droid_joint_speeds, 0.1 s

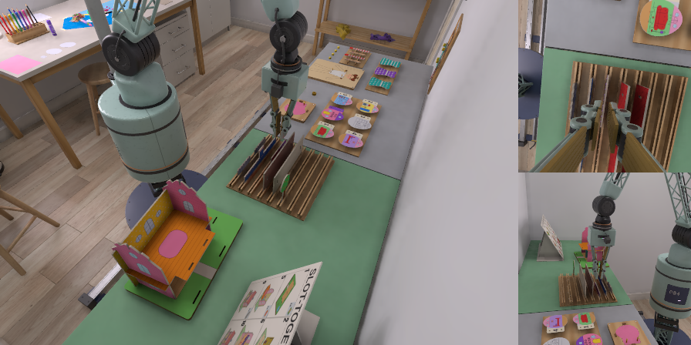R joints 52 26 132 0 22 -83, 364 -432 126, 0 0 -100, 50 -87 0, 12. Torso joints 72. Base. Camera -133 -1080 790, 37 57 -73, 85 -52 2

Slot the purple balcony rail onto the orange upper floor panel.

[0.00, 0.23, 0.06, 0.01, -0.29, -0.01, 0.93, 0.000, 0.000, 0.000, 0.00]
